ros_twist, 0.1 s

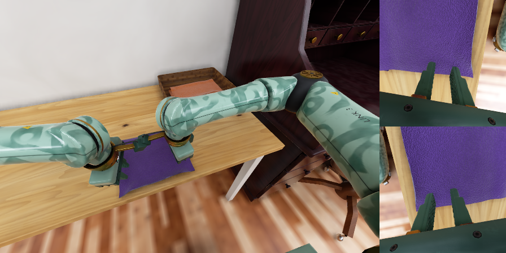R 463 -39 843, 20 5 -98, 95 24 20, 25. L 444 128 843, 21 -2 -98, -97 13 -21, 25. Base. Head -14 46. Camera 206 -20 1238, 68 -17 -72, -25 -97 0

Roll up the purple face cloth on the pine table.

right_twist: {linear: {x: 0.074, y: -0.010, z: 0.028}, angular: {x: -0.10, y: 0.19, z: 0.61}}
right_gripper: {position: 0.027}
left_twist: {linear: {x: 0.070, y: 0.019, z: 0.027}, angular: {x: 0.08, y: 0.22, z: -0.61}}
left_gripper: {position: 0.026}
cmd_vel: {linear: {x: 0.000, y: 0.000}, angular: {z: 0.00}}
head: {pan: 0.00, tilt: 0.00}
